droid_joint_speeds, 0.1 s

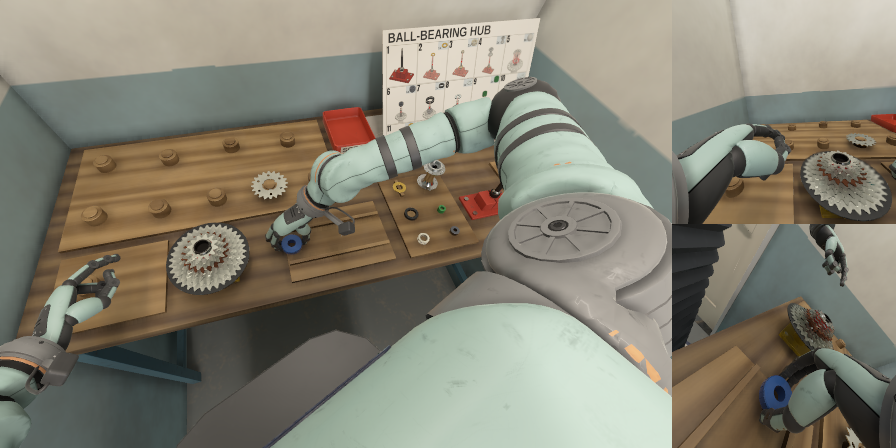R joints 55 68 -79 117 80 -35 1, 378 -161 22, 0 -1 -100, 35 94 -1, 37, tips 13 14 104, 17 64 105, 3 63 105. L joints 0 23 -13 137 50 -72 65, 387 110 137, 17 -68 -71, -98 -5 -19, 0, tips 28 -65 80, 24 -92 101, 4 -34 54. Torso joints 282. Base. Camera 94 -43 578, 41 -34 -84, -58 -81 5

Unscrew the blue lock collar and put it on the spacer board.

[0.00, 0.00, 0.00, 0.00, 0.00, 0.00, 0.00, 0.72, -0.007, -0.071, 0.011, 0.002, 0.042, 0.008, -0.001, 0.016, 0.005, 0.00, 0.00, 0.00, 0.00, 0.00, 0.00, 0.00, 1.00, 0.000, 0.000, 0.000, 0.000, 0.000, 0.000, 0.000, 0.000, 0.000, 0.000, 0.000, 0.000, 0.00]
